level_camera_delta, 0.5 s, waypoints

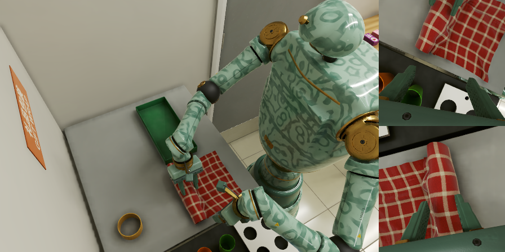R 12 946 447, 16 94 -30, -88 0 -47, 42. L 131 880 343, -24 93 29, 76 0 65, 82. Base. Camera 1026, 1 79 61, 100 -1 0

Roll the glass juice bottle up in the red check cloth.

R483514492500500501500 L500500501 B500500500
